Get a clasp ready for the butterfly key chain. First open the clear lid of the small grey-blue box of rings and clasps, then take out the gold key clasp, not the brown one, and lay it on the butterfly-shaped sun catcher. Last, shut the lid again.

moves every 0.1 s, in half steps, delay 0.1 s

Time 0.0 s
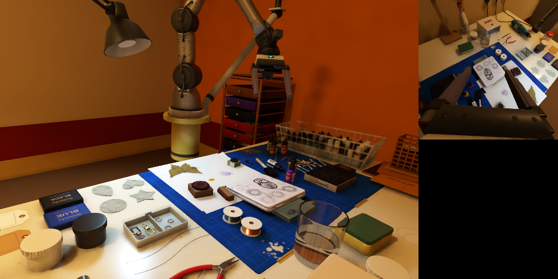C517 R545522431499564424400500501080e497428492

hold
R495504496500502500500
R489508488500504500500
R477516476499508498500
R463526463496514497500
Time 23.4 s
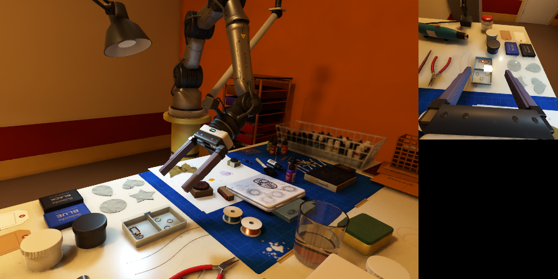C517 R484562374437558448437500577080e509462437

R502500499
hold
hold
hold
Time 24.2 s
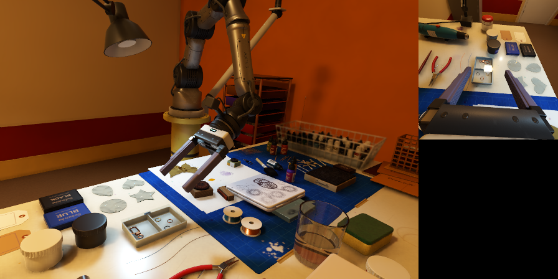C517 R485562374437558448437500577080e509462437

done
